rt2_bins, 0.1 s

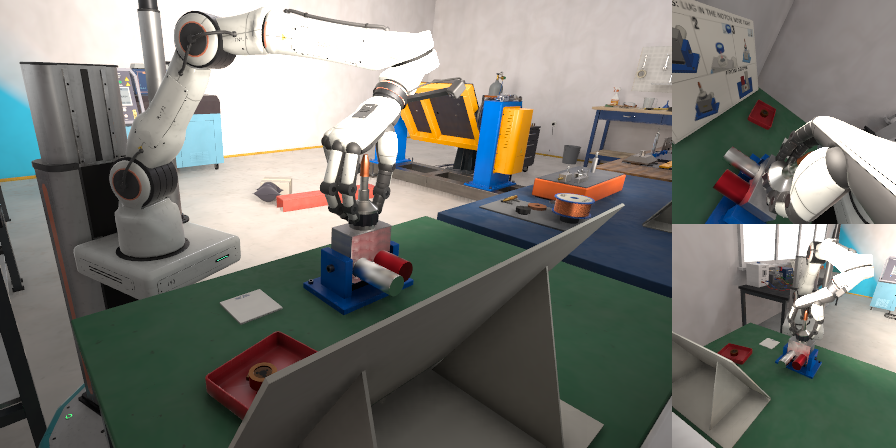R 622 44 161, 2 -1 -100, -32 -95 0, 47, tips 22 32 177, 34 100 178, 9 100 178, -15 60 80, -31 59 72. Camera 927 -580 381, -47 81 -34, 86 51 3

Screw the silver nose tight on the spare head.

0 128 128 128 128 128 111 195 128 128 128 128 128 128 128 128 128 128 128 128 128 128 128
